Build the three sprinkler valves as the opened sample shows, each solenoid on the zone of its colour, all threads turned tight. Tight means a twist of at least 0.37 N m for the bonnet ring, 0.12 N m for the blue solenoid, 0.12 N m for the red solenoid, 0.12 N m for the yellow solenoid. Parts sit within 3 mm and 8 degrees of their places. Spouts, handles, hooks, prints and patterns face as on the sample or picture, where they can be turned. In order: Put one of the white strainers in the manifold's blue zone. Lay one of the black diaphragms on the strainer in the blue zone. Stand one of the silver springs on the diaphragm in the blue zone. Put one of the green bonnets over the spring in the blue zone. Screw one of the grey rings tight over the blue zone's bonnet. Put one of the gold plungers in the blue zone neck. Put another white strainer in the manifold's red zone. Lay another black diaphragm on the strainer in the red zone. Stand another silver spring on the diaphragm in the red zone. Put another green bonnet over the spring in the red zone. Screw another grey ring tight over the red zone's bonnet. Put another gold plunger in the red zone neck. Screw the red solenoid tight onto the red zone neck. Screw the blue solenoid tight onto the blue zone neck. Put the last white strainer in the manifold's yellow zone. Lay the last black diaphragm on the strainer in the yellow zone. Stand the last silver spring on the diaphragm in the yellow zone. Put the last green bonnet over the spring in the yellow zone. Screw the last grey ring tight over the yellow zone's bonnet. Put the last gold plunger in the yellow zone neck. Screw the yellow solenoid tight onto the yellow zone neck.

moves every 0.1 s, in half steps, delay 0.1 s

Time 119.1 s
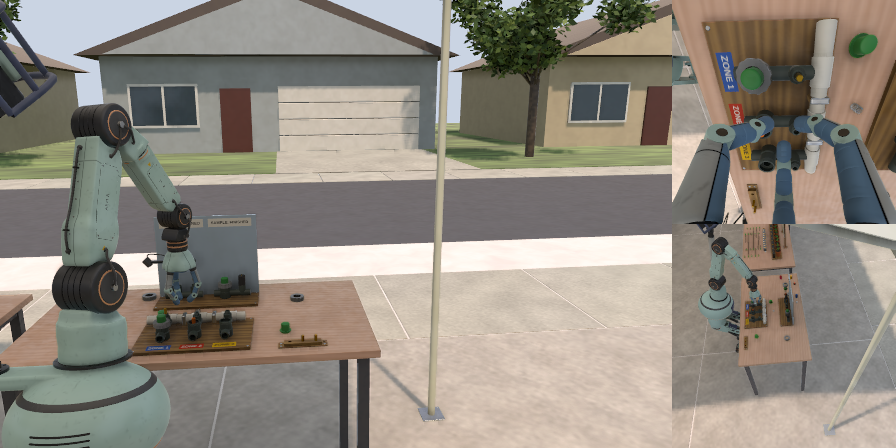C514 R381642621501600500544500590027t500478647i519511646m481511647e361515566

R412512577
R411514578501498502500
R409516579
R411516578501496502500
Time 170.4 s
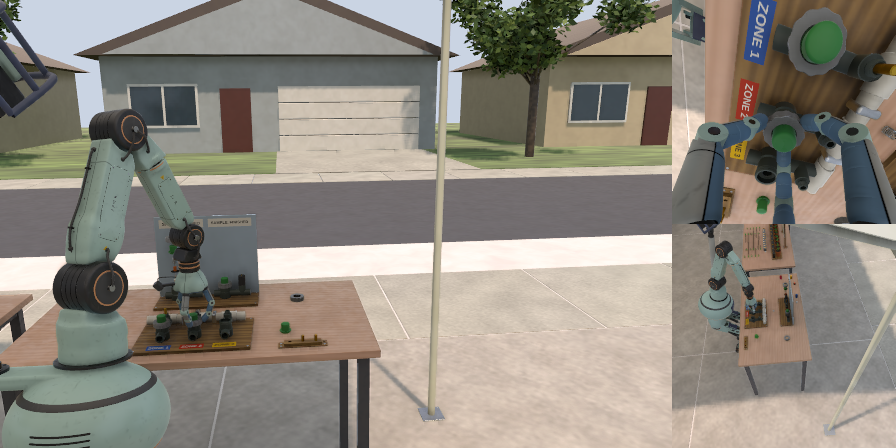C514 R396655607500600500524500597042t500471647i525515646m475514647e368518571

R498500501501608502500
R498500501501610502500
R498500501500612500500
R498500501500610500500
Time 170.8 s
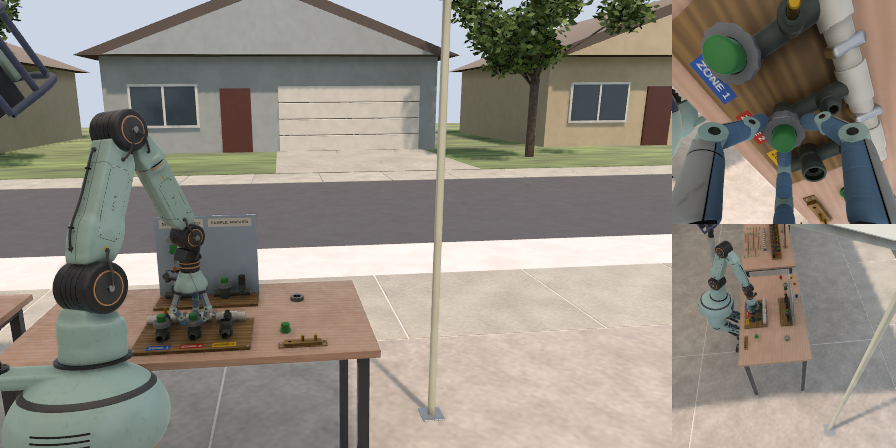C514 R396656607500600500592500539042t500471647i525515646m475515646e369518571

R498500501500610500500
R498500501500610500500
R500500503500610500500
R500500503500612500500
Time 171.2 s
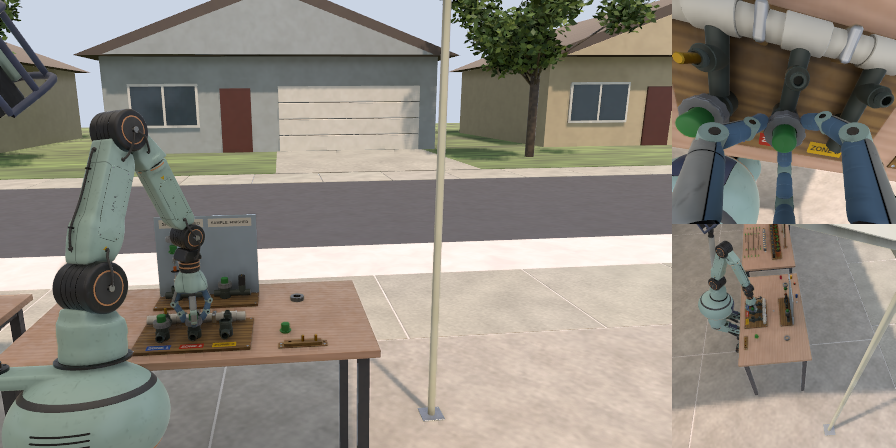C514 R395656607500600500591500459042t500472647i526515646m476515646e369518571

R498500501500612497500t500515494i483488493m517488491
R500500500500612497500
R500500500500610500500
R501500502500608500500
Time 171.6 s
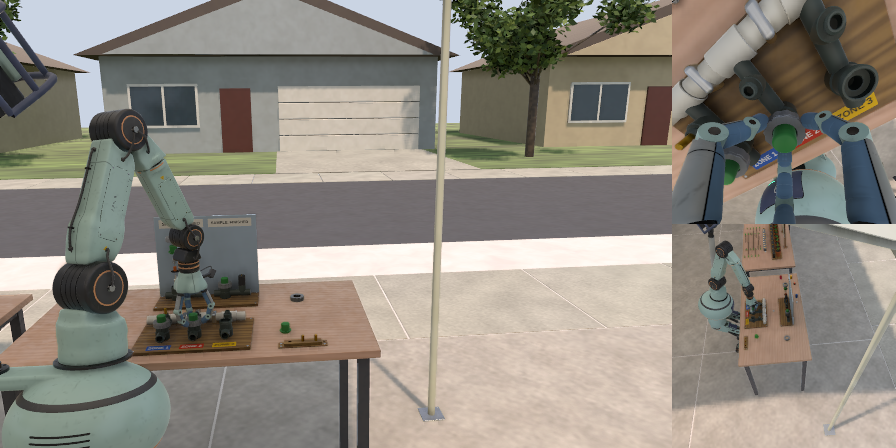C514 R395656607500600500539500408042t500471647i526515646m476515646e368518571

R501500502500596500500
R500498500500576500500
R500498500500556500500
R500500500500538500500
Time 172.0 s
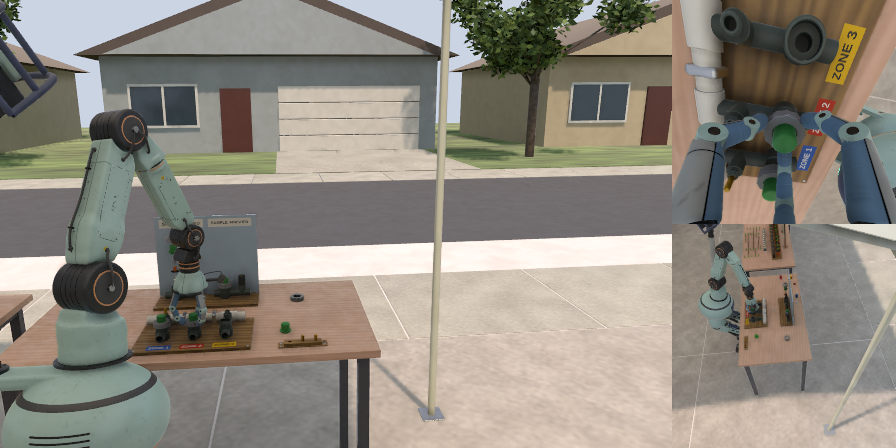C514 R395656607500600500470500405042t500471647i526514646m476515646e369518571

R500500500500520500500
Ri482490493m516488492
hold
hold
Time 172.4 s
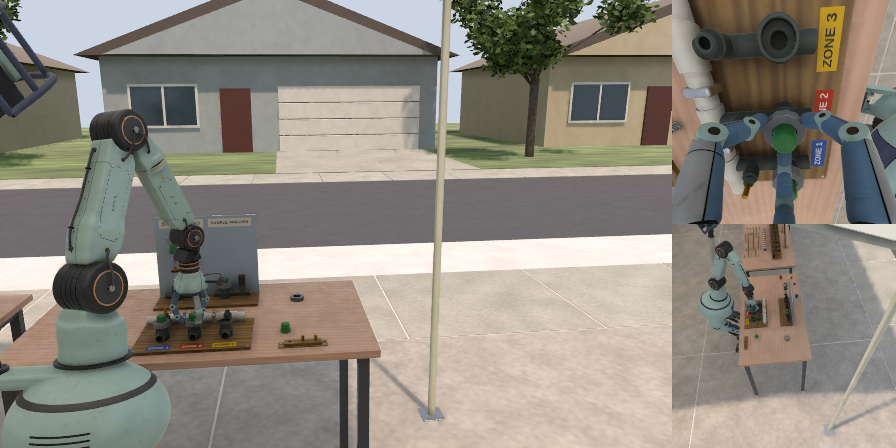C514 R395656607500600500453500412042t500471647i526514646m476514646e369518571

R500498500500496500500t500508498i491495497m508494497
R500498500500490500500t500501500i500499500m501500500
R500498500500476500500t500498500i502501500m498501500
R500500500500458500500t500496500i504501500m497502500
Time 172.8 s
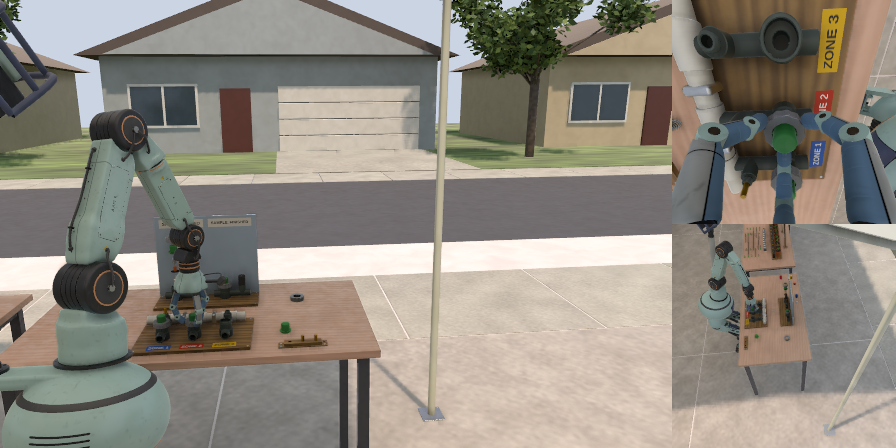C514 R395656607500600500458500409044t500470647i527515646m475515647e368518571

R500500500500430500500t500493500i506503500m494504500
R500500500500408500500t500493500i506503500m494504500
R500500500500398500500t500496499i502502500m496502500
R500500500500398500500
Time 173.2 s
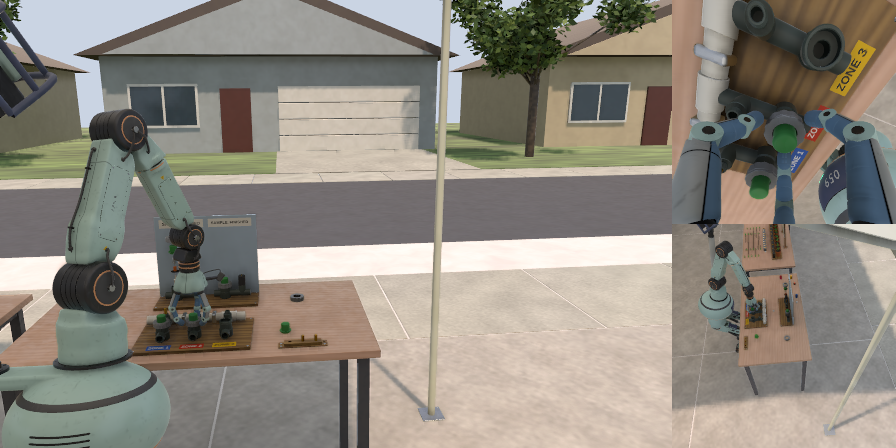C514 R395656607500600500505500400056t500464647i532518646m470518647e368518571

R500500500500398500500m499500500
R500500500500396500500
R500500500498396501500
R500500500498396501500
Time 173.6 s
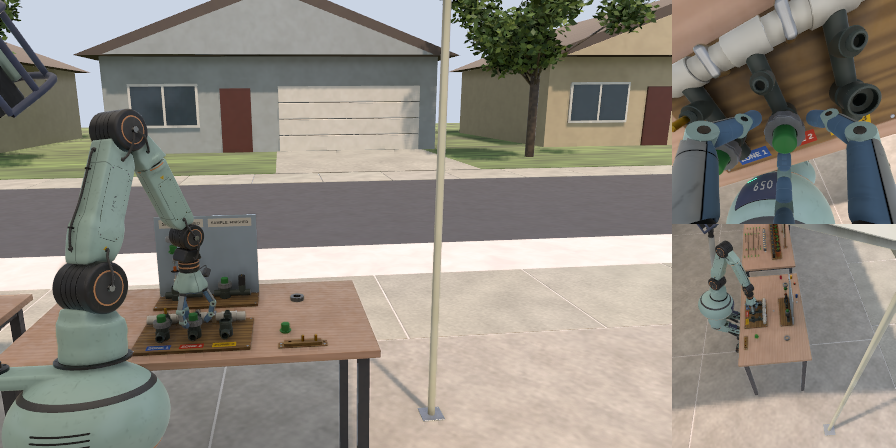C514 R395656607501600500580500440058t500463646i532519646m468519647e368518571

R500500500501396502500
R500500500501398502500
R500500500500396500500
R500500500500396500500
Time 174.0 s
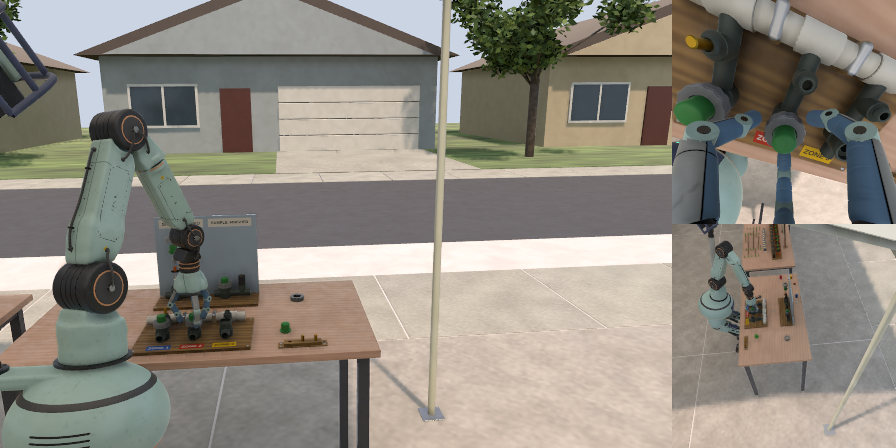C514 R395656607500600500599500513058t500463646i532519646m468519647e368518571

R500500500500396500500
R500500500500396500500
R500500500500398500500
R500500500500396500500
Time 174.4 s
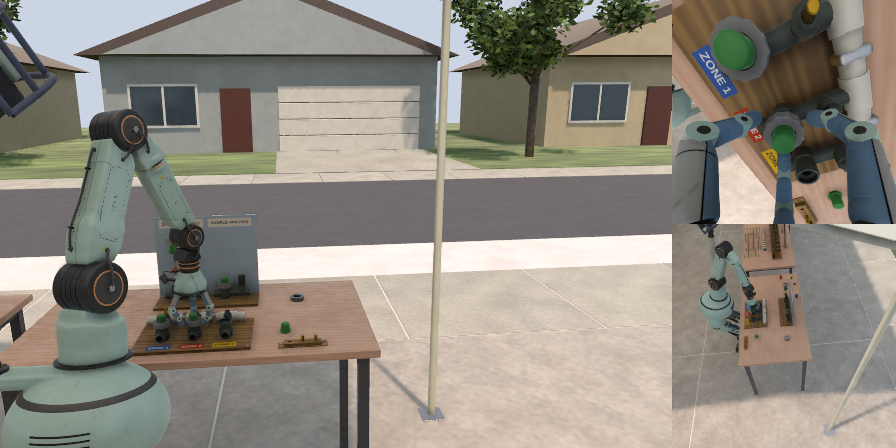C514 R395656607500600500560500580058t500463646i532519646m468519647e368518571

R500500500500396500500
R500500500498400501500
R500500500498408501500
R500500500500424500500
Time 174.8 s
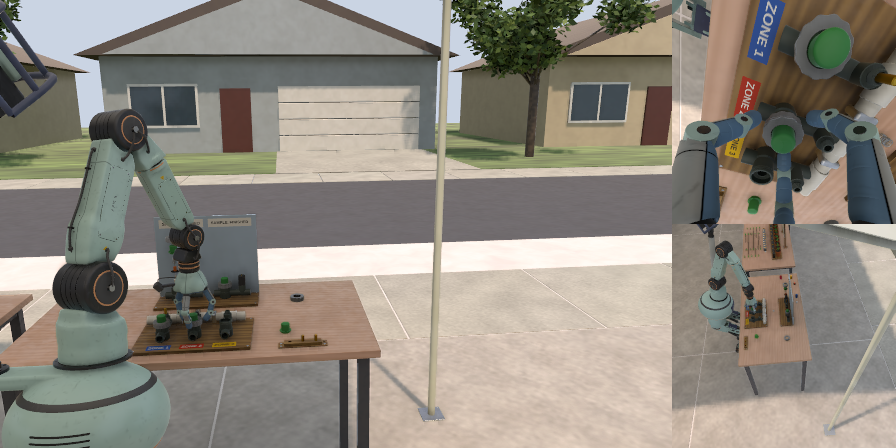C514 R395656607500600500496500600058t500463646i532519646m468519647e368518571

R500500500500442500500
R500500500500462500500
R500500500500480500500
hold
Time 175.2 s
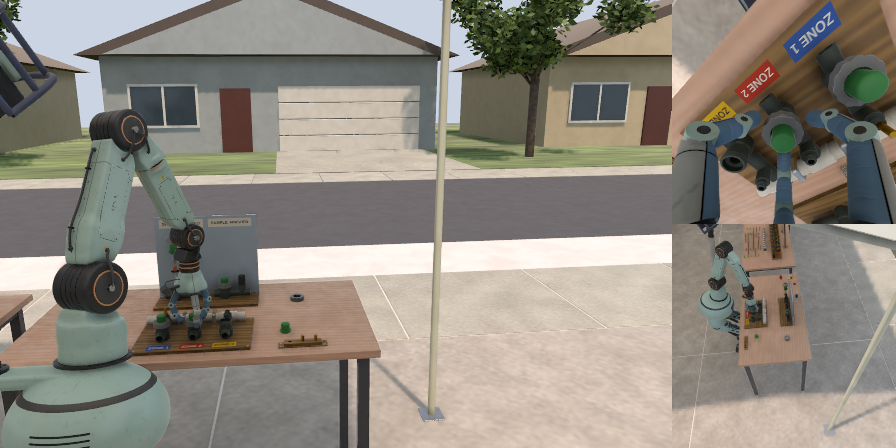C514 R395656607500600500452500588058t500463646i532519646m468519647e368518571

hold
R500500500500504500500t500504500i496498500m504497500
R500500500500506500500
R500500500500508500500i496498500
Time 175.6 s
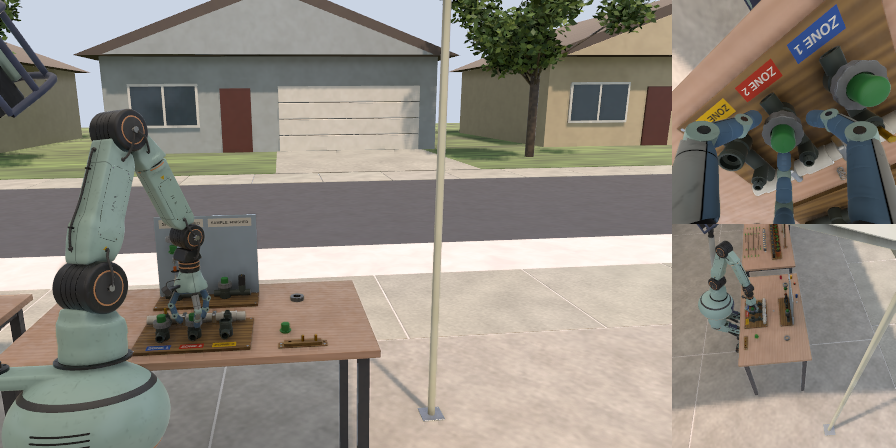C514 R395656607500600500451500587057t500463646i532518646m468518647e368518571

R500500500500512500500t500504500i496498500m504498500
R500500500500526500500i496498500m504498500
R500500500500540500500t500504500i496498500m504498500
R500500500500552500500t500499500i496498500m500499500
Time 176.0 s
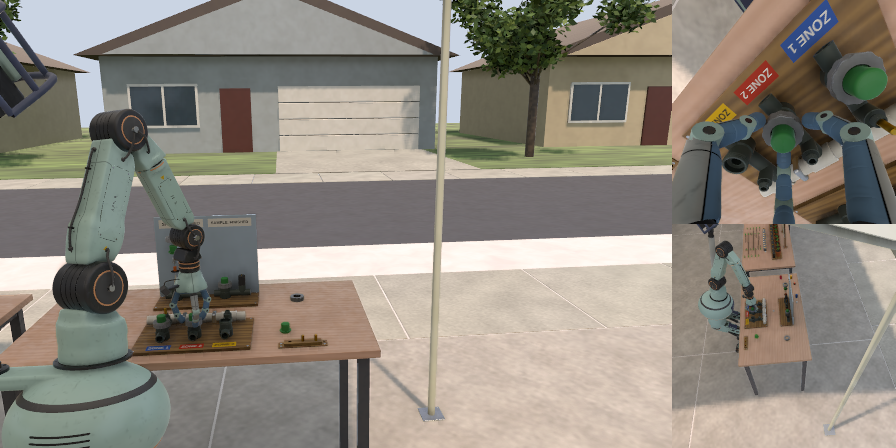C514 R395656607500600500466500594046t500468646i526515646m474516647e368518571

R500500500500564500500t500499500i500499500m500499500
R500500500500580500500t500505498i494496497m508495497
R500502500500592500500t500512497i487492494m515491494
R500502497500600500500t500515495i481490492m519488491
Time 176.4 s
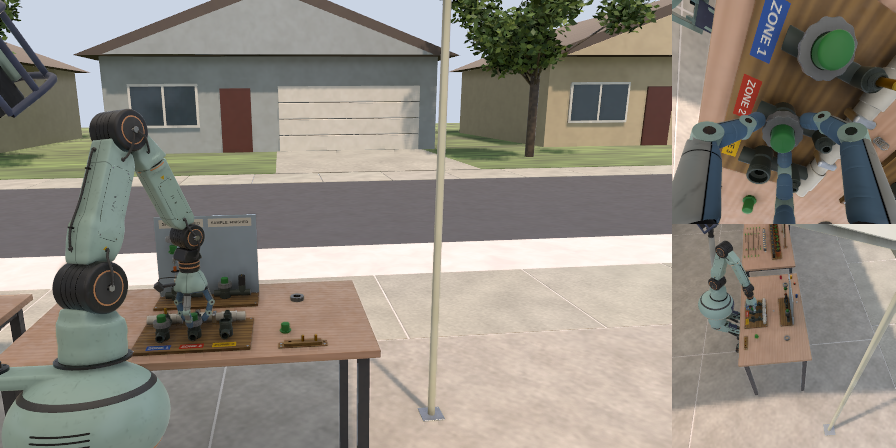C514 R395656607500600500509500600045t500468646i526514646m474516647e368518571

R499500498500602500500m518487492
R500500500500600500500
R499500498500600500500
R499500498500602500500
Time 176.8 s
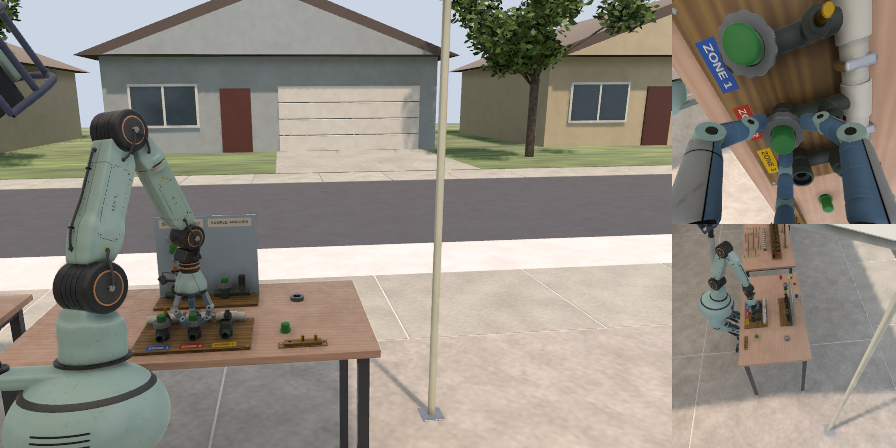C514 R395656607500600500575500566042t500471646i524513646m475517646e369518571

R499500498500602500500
R499500498500600500500
R499500498499600498500
R499500498499602498500
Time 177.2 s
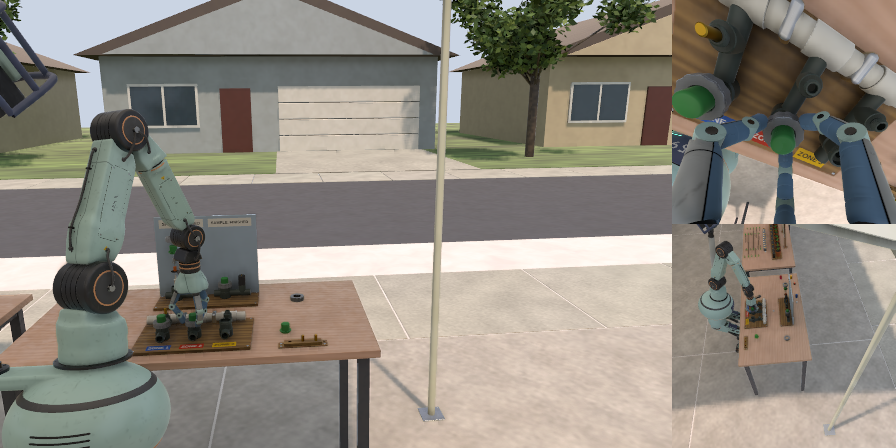C514 R396656607500600500600500496042t500471646i524514646m475517646e369518571

R497500500500598500500
R497500500500590500500i481492492
R497500500500578500500
R497500500500562500500
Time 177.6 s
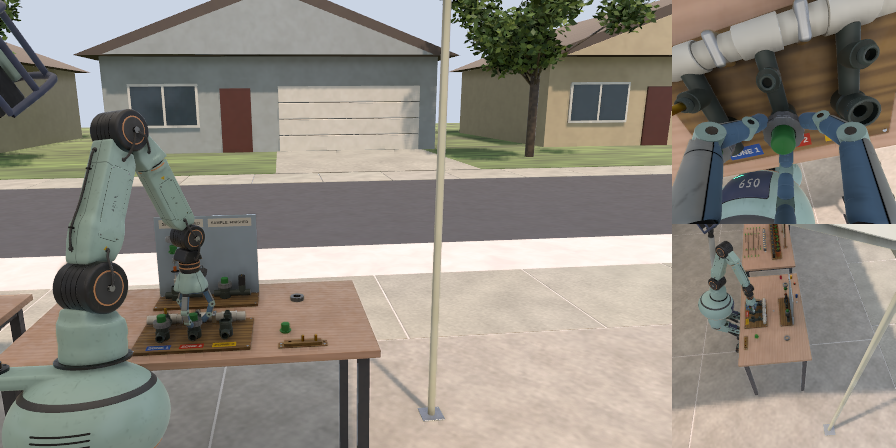C514 R396656607500600500572500430042t500471646i526512646m477518646e369518571

R498500501500548500500i479495492m514483492
R498500501500534500500i477498492m511481492
R498500501500524500500
Ri475500492m509479493
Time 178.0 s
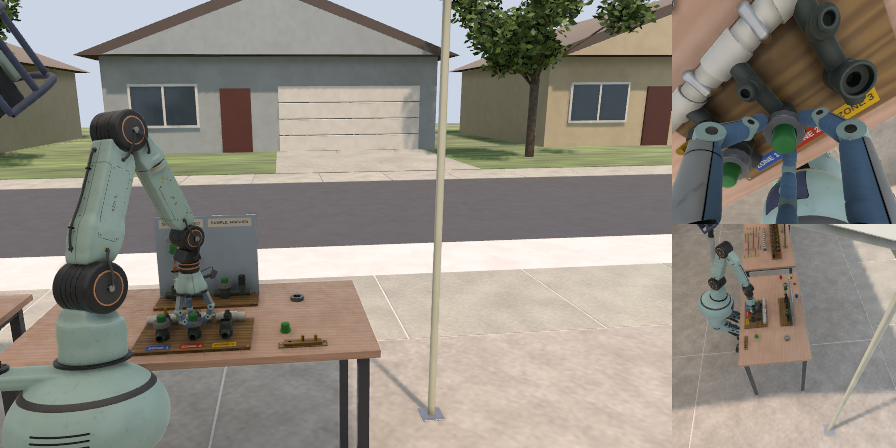C514 R395656607500600500540500409042t500471646i528510646m480520646e369518571

R501500502500506500500
Ri474502492m508478493
hold
Rt500509497i481498494m509485495
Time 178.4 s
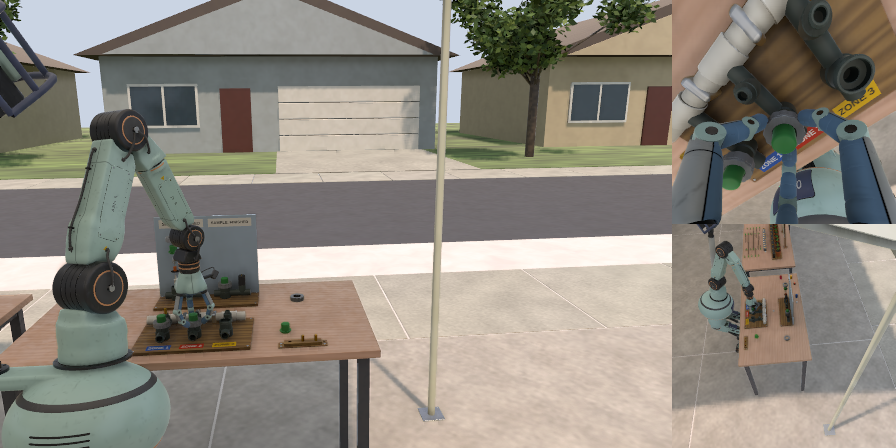C514 R395656607500600500538500408042t500471645i528510646m480520646e369518571

Rt500503499i494500499m503495499
Rt500499500i501500500m499500500
Rt500497500i503501500m497501500
Rt500495500i504502500m495501500
Rt500493500i504506500m491501500
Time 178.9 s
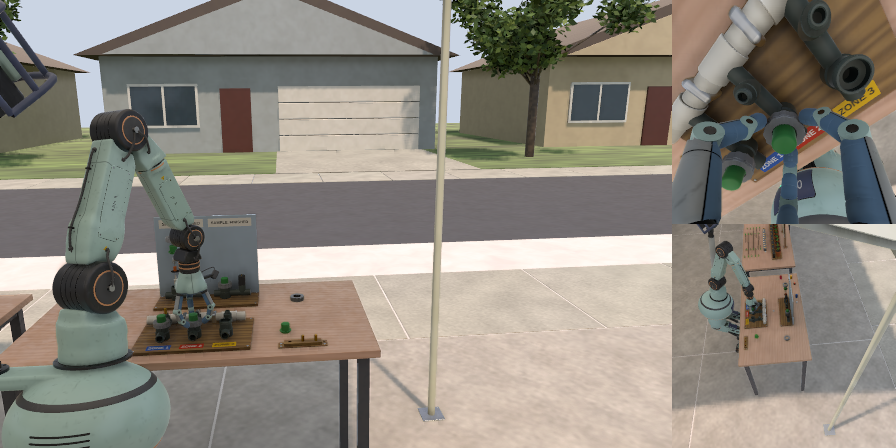C514 R395656607500600500537500407047t500469646i530511646m478522646e369518571

Rt500496501i502506500m490498500
Ri500505500m493497500
R500498500i499503500
R500496500m499498500
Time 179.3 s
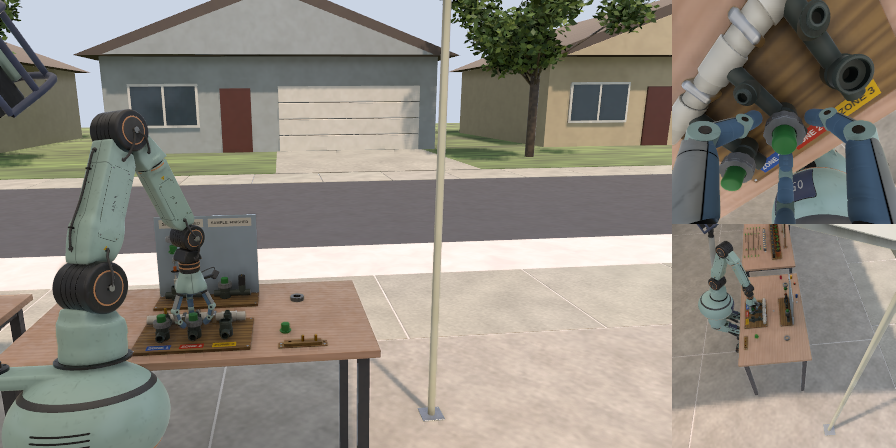C514 R395656607500600500537500407057t500464647i532517646m469520646e369518571

R500490500
R502474499500498500500
R506458498500496500500
R525452497500492500500
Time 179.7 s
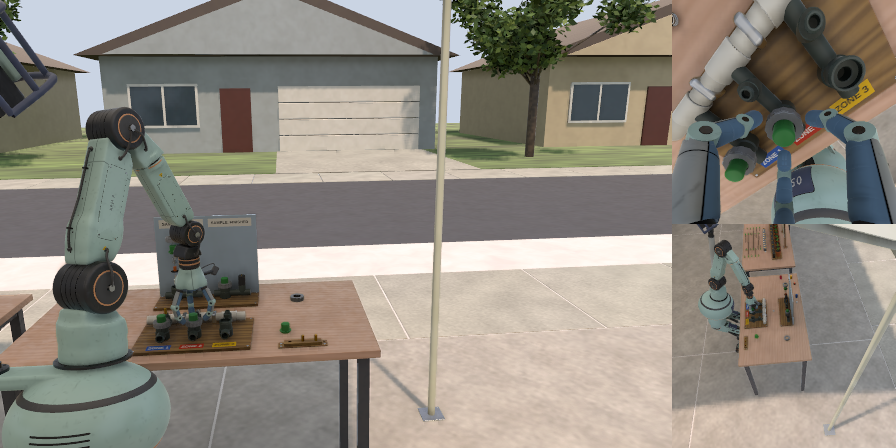C514 R396650607500600500538500408057t500464647i532518646m468519646e366516567

R547452494500488500500
R572466491498486501500
R593482490498482501500
R603500490500476500500
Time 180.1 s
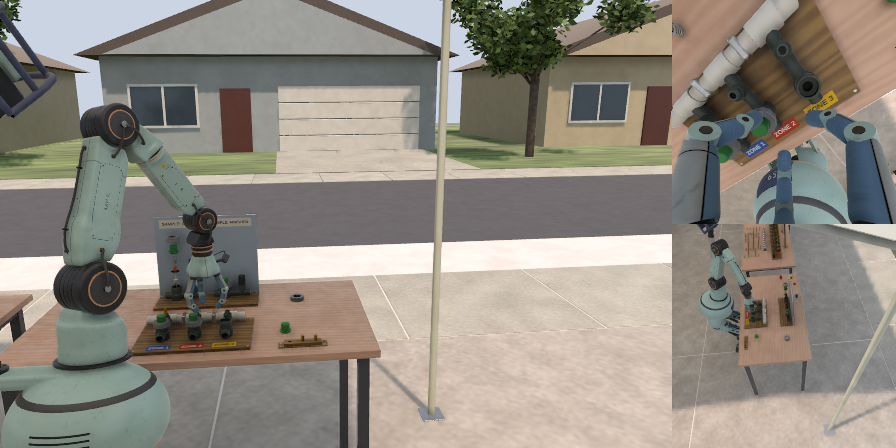C514 R408643606499600500546500411057t500464647i532518646m468519646e367515563

R607512488499472498500
R608518487499468498500
R610520488500464497500
R610520488500464497500
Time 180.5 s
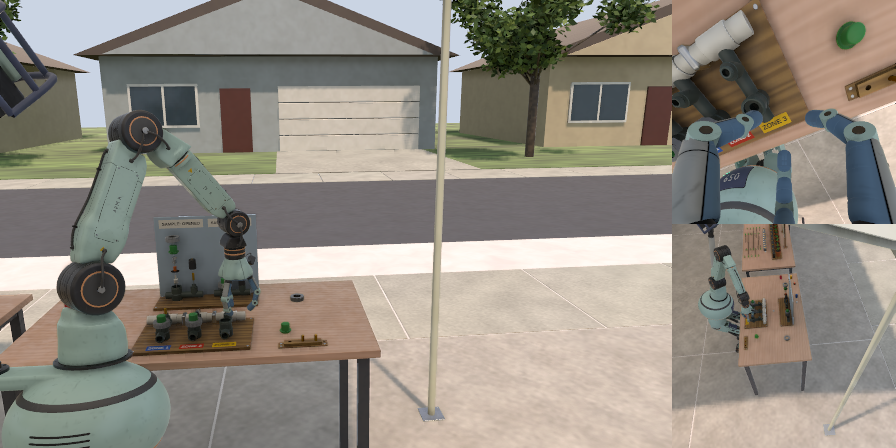C514 R435646602499600500568501426057t500464647i532518646m468519646e383520571

R611520487499464498500
R611522487500466500500
R607524488502470499500
R602526488500474497500
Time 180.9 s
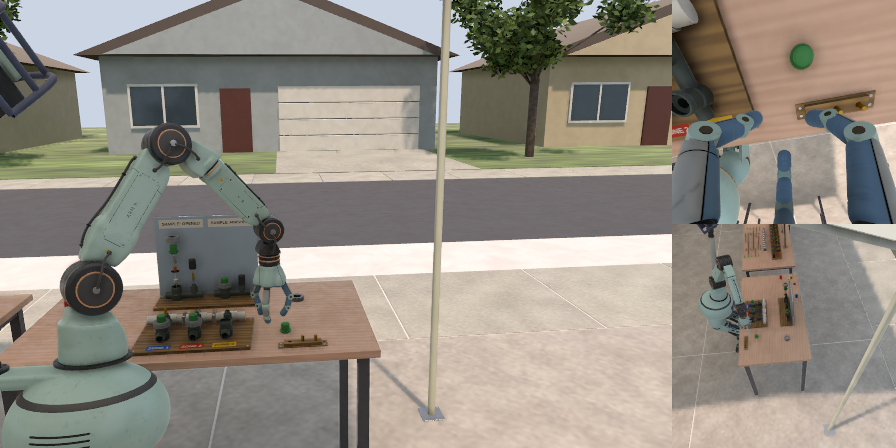C514 R456650600499600500583501444057t500464647i532518646m468519646e396527573

R592528491500478497500
R571530493499482498500
R550530494499486498500
R525522497500492497500
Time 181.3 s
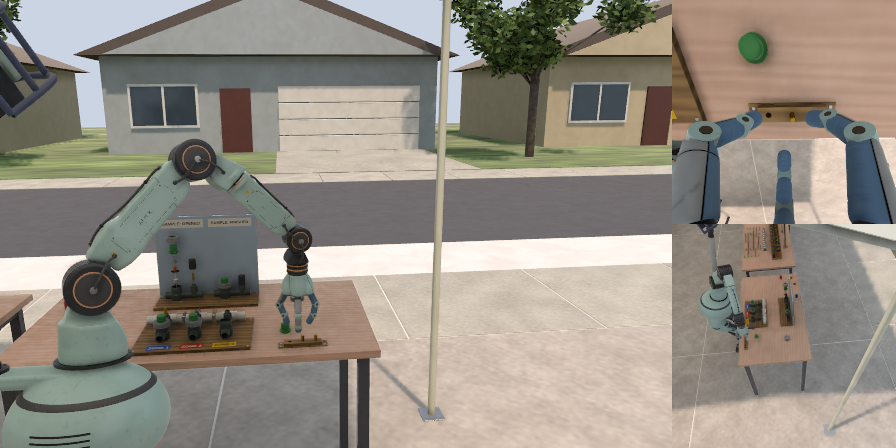C514 R475657597499600500591501458057t500464647i532518646m468519646e412538575

R507512500502496499500
hold
hold
hold
hold
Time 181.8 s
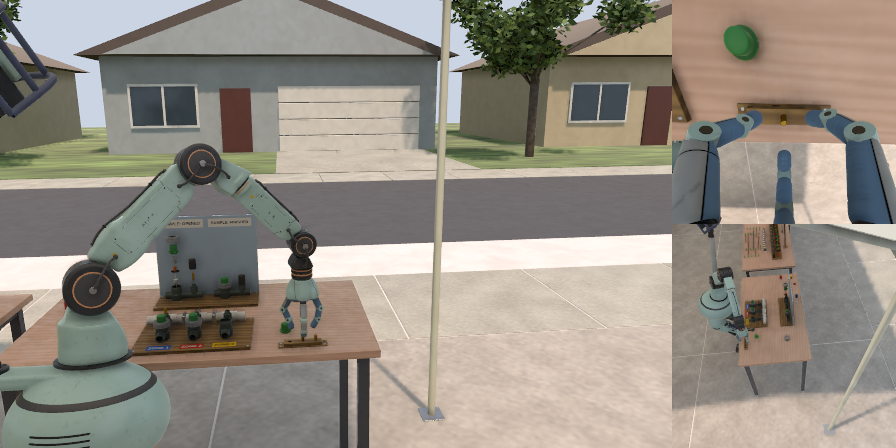C514 R476659597500600500592500460057t500464647i532518646m468519646e413539575

R500502500
hold
R500500500
hold
Rt500506500i495497500m504497500
R500502500t500512500i490494500m509494500
R500506500t500512500i490494500m510494500
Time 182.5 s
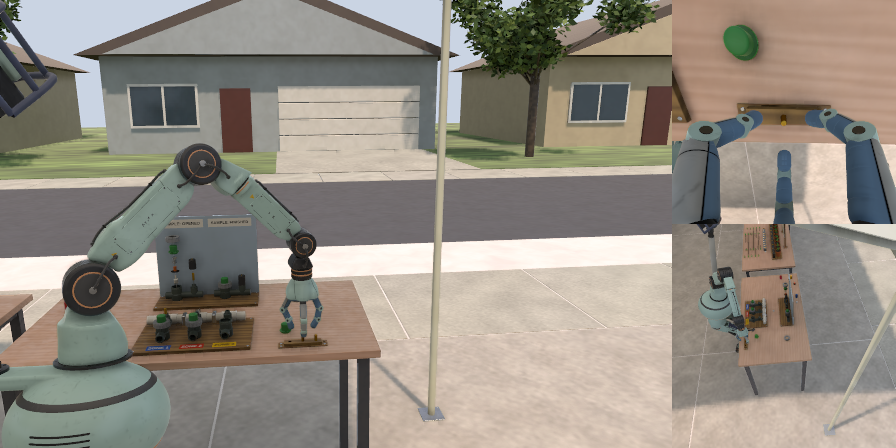C514 R476659597500600500592500460055t500465647i531517646m469518646e413539575

R500514500t500512500i489494500m510494500
R500522500t500505500i494497500m510494500
R500522500t500505500i495498500m504498500
R500520500t500503500i496498500m504498500
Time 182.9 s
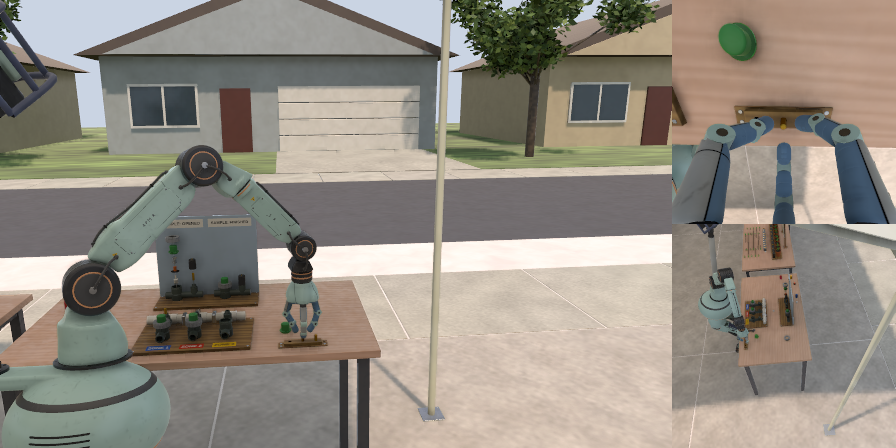C514 R476662597500600500592500460028t500479647i519511647m480512646e415541576

R500514500t500503499i497498499m502499499
R500508500t500507497i491495496m508495496
Rt500503499i497498499m503498499
Rt500506498i493496497m507496497
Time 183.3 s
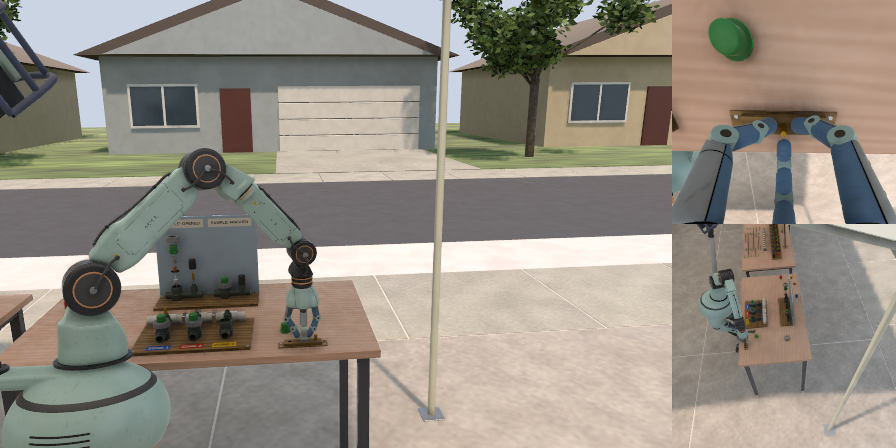C514 R476665597500600500592500460015t500484645i513508645m486508645e416542577

Rt500508496i490494494m510494495
Rt500496502i504502502m497502502
hold
Rt500492503i509505504m492505504
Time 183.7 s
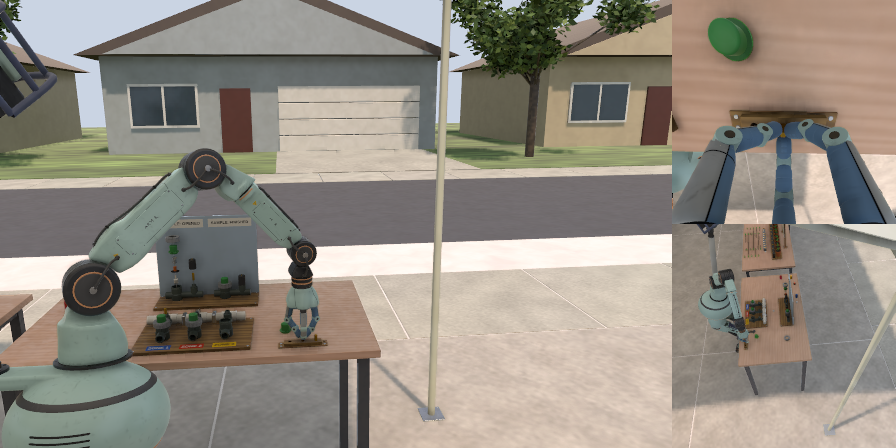C514 R476665597500600500592500460009t500486645i510506644m489506644e416542577

Rt500497501i504503502m496502502
Ri501501501m499501501
Rt500501500
hold
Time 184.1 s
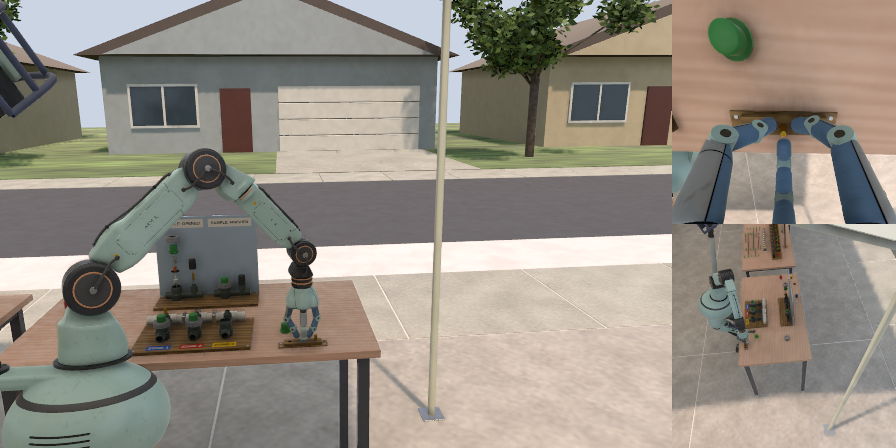C514 R476665597500600500592500460021t500481647i516509647m484509647e416542577

Rt500505500i495497500m505497500
Rt500505500
Rt500505500i495497500m505497500
Rt500505500i494497500m505497500
Rt500505500i495497500m505497500
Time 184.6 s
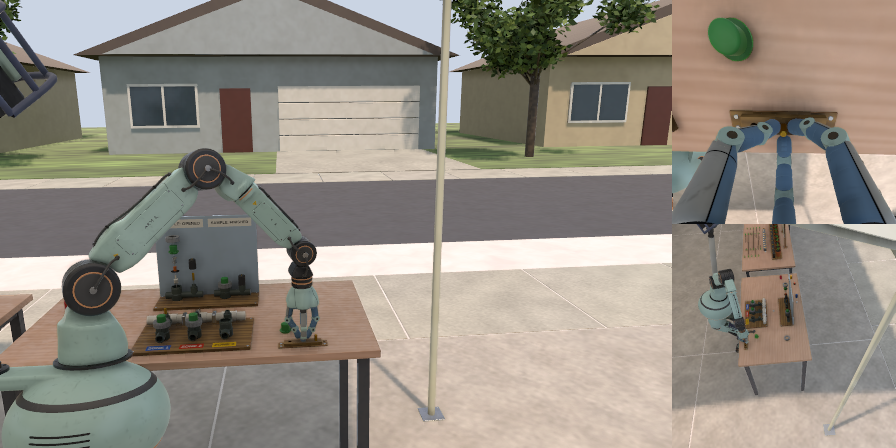C514 R476665597500600500592500460010t500487647i511507647m489507647e416542577

Rt500505500i494497500m505497500
Rt500502499i497498498m503498498
Rt500504498i494497496m506496496
hold
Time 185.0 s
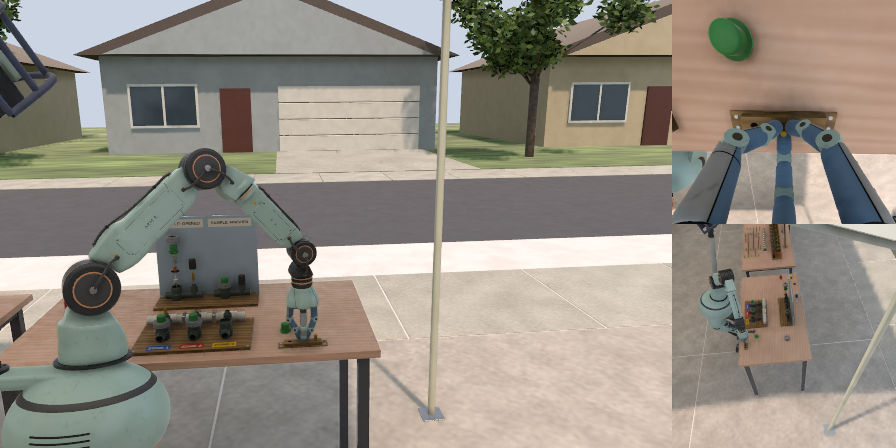C514 R476665597500600500592500460005t500489647i509505647m491505647e416542577

R500496500t500504498i495497497m505497497
R500490500
R497478500500498500500
R494464502500496500500
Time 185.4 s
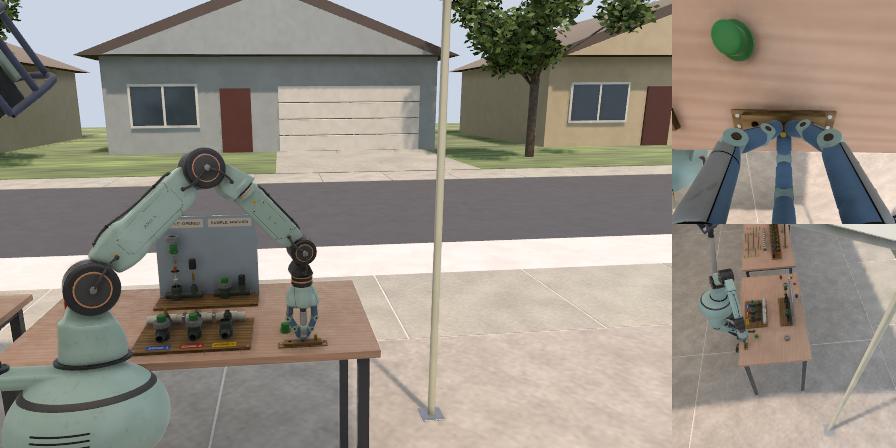C514 R476663597500600500592500460004t500489647i508505647m491505647e415542576

R477452506500492500500
R453446514500488500500
R427454522500484500500
R407464527500480500500
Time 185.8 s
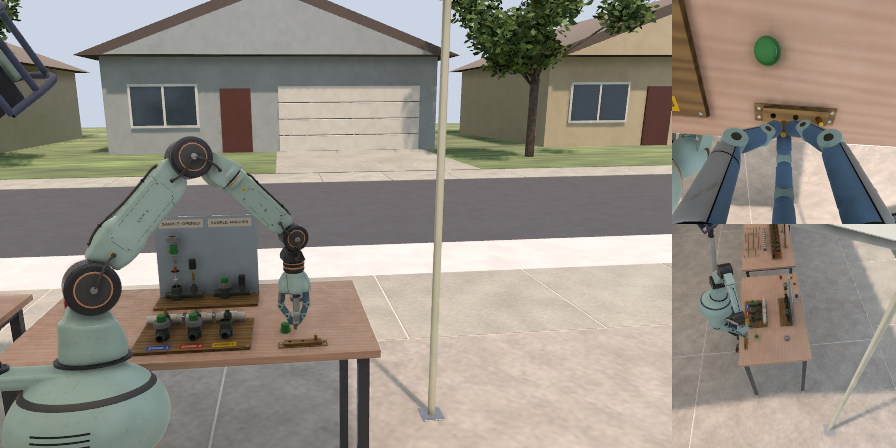C514 R469653600500600500594500467004t500489647i508505647m491505647e408535575

R394474531498476501500
R393482532498472501500
R388486533500468500500
R390488532501466502500
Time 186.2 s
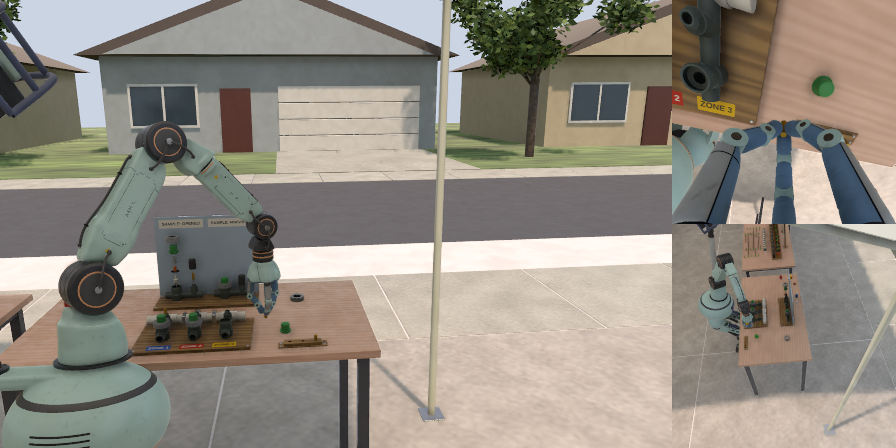C514 R443647607501600500599499489004t500489647i508505647m491505647e388524574

R388488533500464503500
R391490533500464503500
R390490535500466503500
R393490532501470502500
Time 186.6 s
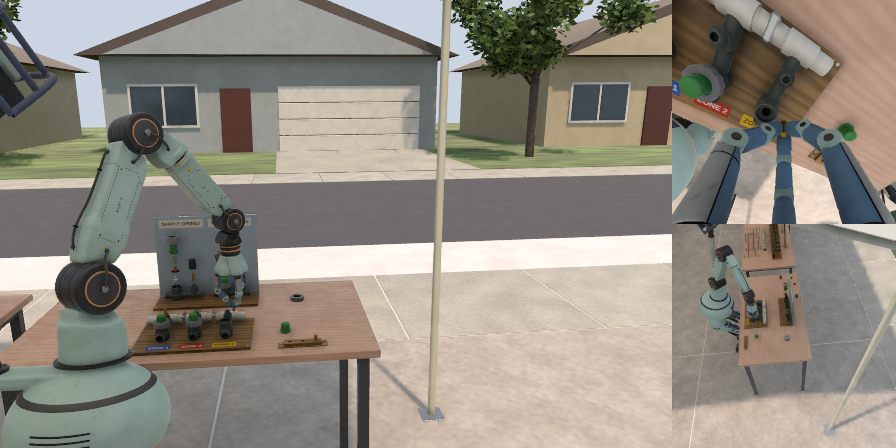C514 R421645614501600500599499513004t500489647i508505647m491505647e378520572

R394494531501474502500
R403500530500478503500
R424510525500482503500
R447518516501488502500
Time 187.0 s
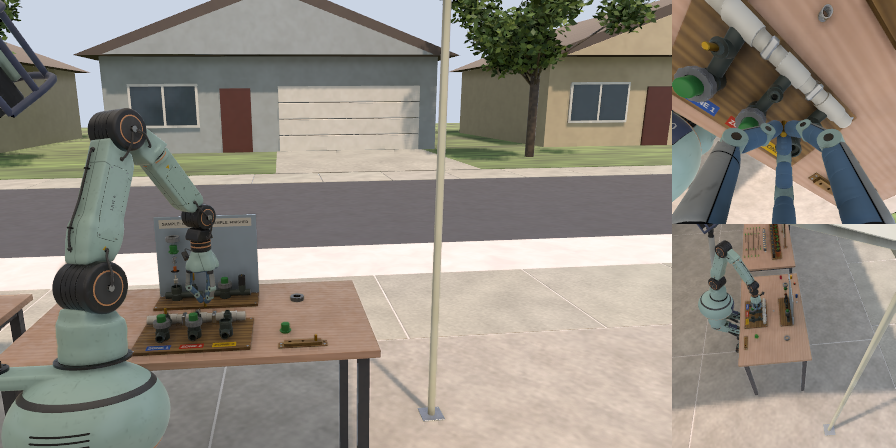C514 R399644621501600500595500532004t500489647i508505647m491505647e368517570

R471516508501492502500
R491512504
R500506503500498500500
hold
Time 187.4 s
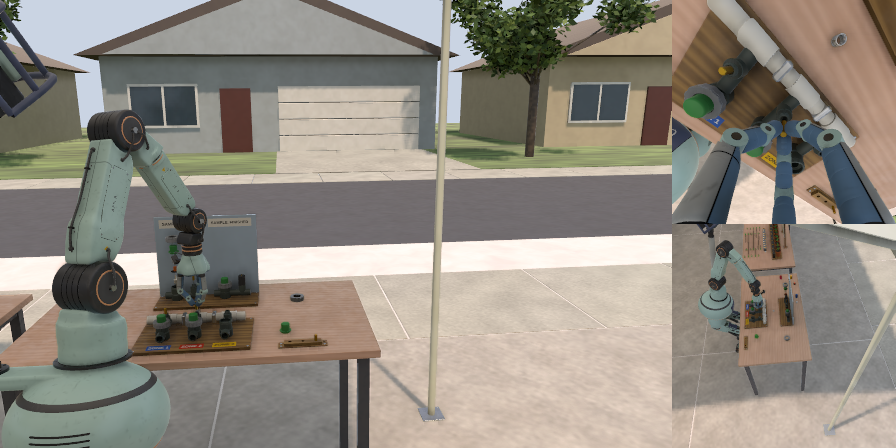C514 R394648622500600500593500536004t500489647i508505647m491505647e367518572

hold
R500500500501500502500
hold
hold
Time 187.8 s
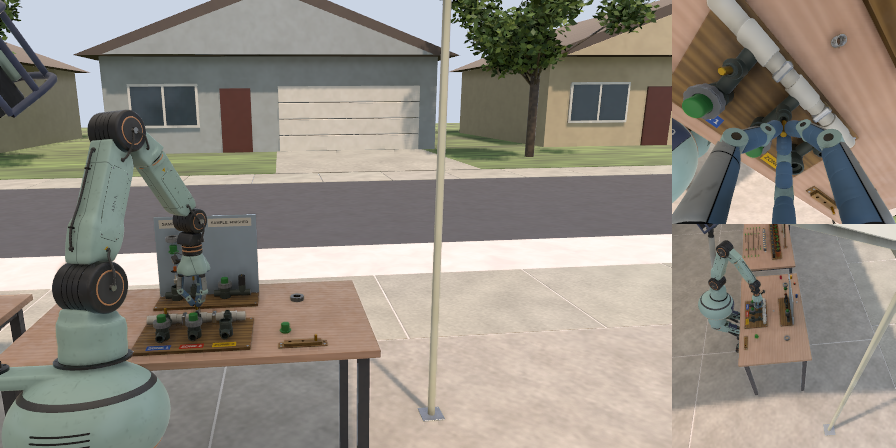C514 R394648622500600500593500537004t500489647i508505647m491505647e367518572

hold
R500502500
R500504500
R500510500
R500514500
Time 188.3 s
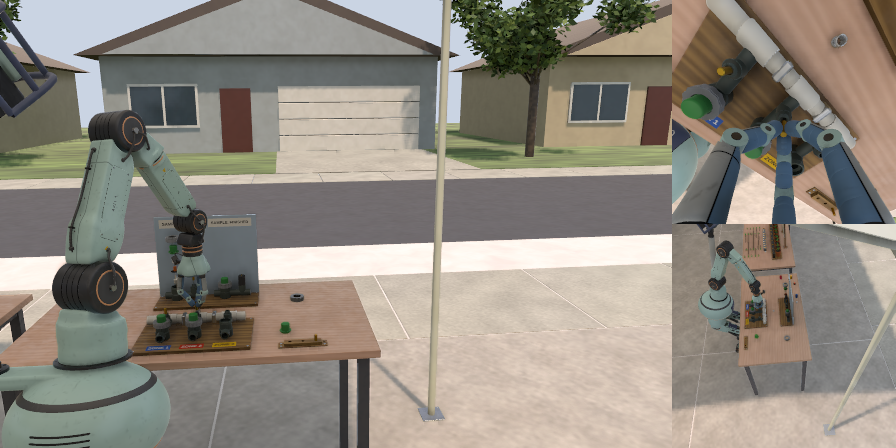C514 R394649622500600500593500537004t500489647i508505647m491505647e367519573

R500516500
R500514500
R500510500i496497498
R500506500
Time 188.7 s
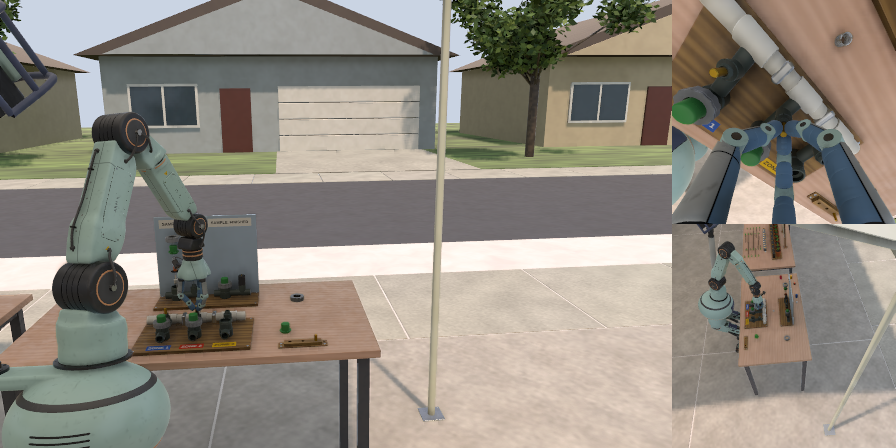C514 R394652622500600500593500537005t500489647i508505647m491505647e368520575

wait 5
Rt500502499i498499499m502498499
Rt500501500i499500500m501500500
Rt500498500i502501500m498501500
Rt500496500i504502500m496502500
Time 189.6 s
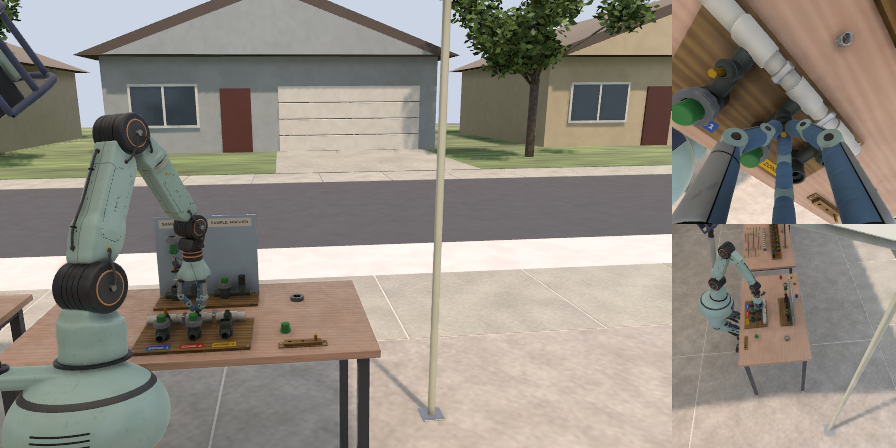C514 R394652622500600500593500537006t500489647i509505648m491506647e368520575

Rt500489499i510506499m491505499
Rt500484499i514508499m487508499
Rt500488500i511506500m489506500
Rt500494500m493504500
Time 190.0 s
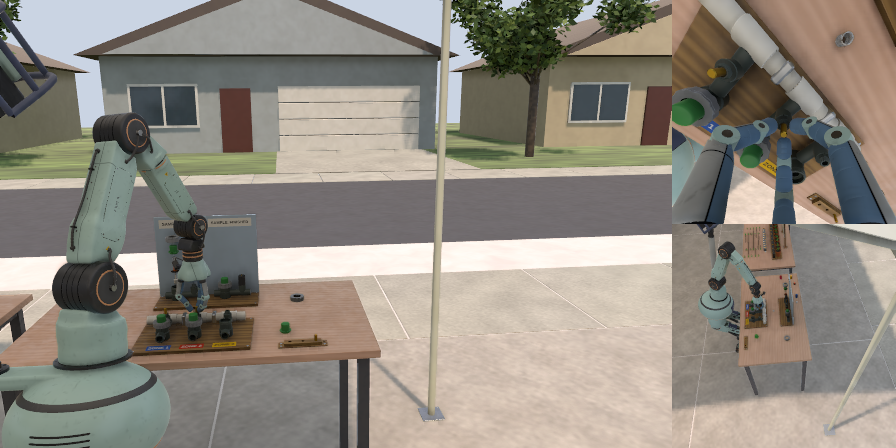C514 R394652622500600500593500537028t500477646i519511646m482511646e368520575

Ri502501500
hold
R500498500
R500492500
R497482500500498500500
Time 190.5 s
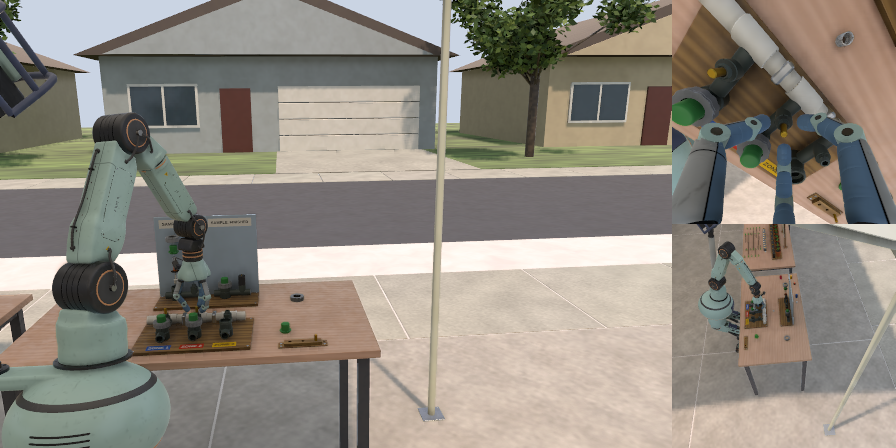C514 R394652622500600500593500537037t500474647i522513647m477513647e368520575

R492468503500496500500
R474462511500490500500
R446468521500484500500
R422478531500476500500
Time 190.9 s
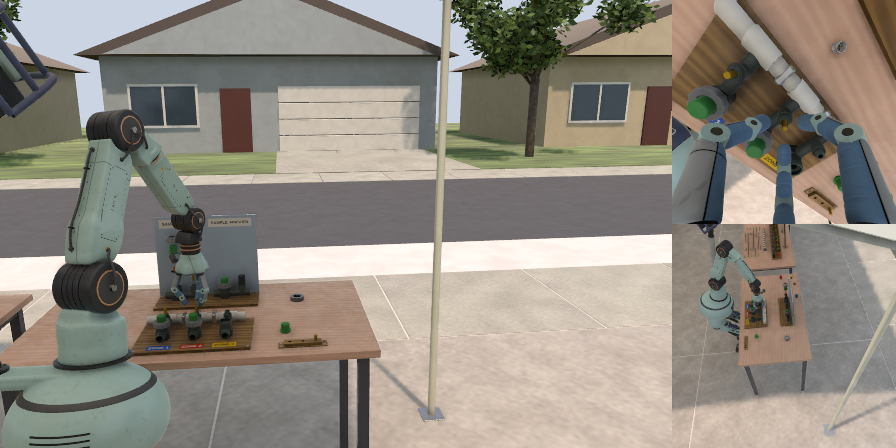C514 R390645624500600500591500542037t500474647i522513647m477513647e364517570

R406488537500468500500
R397498542500462500500
R394506544498456501500
R391510543498446501500
